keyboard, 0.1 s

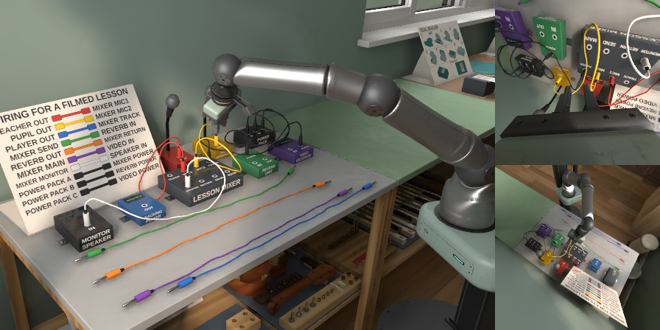R -64 504 1298, -11 85 51, -56 37 -74, 24. Base. Camera 687, 1 43 90, 100 -3 0

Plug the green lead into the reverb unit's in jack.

> d10 w2 q3 l3
